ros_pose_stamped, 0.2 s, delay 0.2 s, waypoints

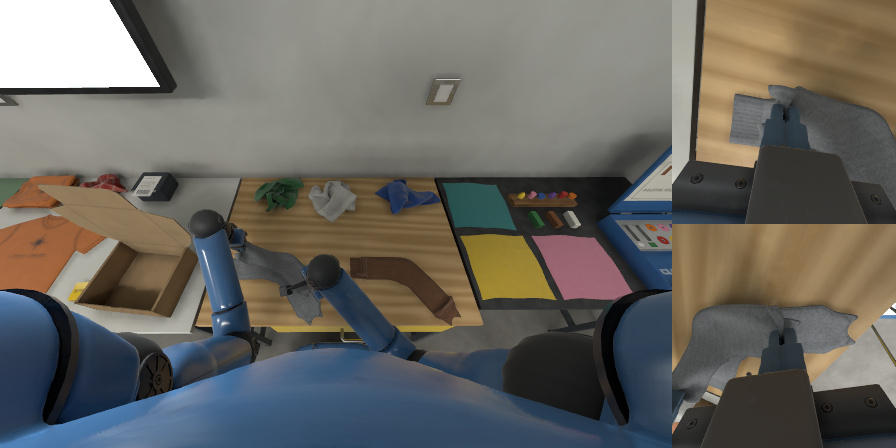R 332 73 882, 17 21 -96, -81 -53 -25, 3. L 467 329 885, 22 1 -97, 6 -100 0, 5. Base. Head 0 56. Camera 101 0 1572, 56 0 -83, 0 -100 0
right_pose: {position: {x: 0.3316, y: 0.0732, z: 0.8820}, orientation: {x: -0.875, y: 0.466, z: -0.026, w: 0.131}}
right_gripper: {position: 0.0034}
left_pose: {position: {x: 0.4674, y: 0.3293, z: 0.8849}, orientation: {x: -0.993, y: -0.028, z: -0.113, w: 0.003}}
left_gripper: {position: 0.0047}
base: {forward: 0.0000, left: 0.0000, turn_left: 0.000}
head: {pan: 0.001, tilt: 0.977}

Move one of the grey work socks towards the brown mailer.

right_pose: {position: {x: 0.3080, y: 0.0878, z: 0.8513}, orientation: {x: -0.879, y: 0.472, z: -0.016, w: 0.065}}
right_gripper: {position: 0.0003}
left_pose: {position: {x: 0.4438, y: 0.3428, z: 0.8539}, orientation: {x: -0.998, y: -0.032, z: -0.057, w: 0.005}}
left_gripper: {position: 0.0068}
base: {forward: -0.0005, left: -0.0008, turn_left: 0.000}
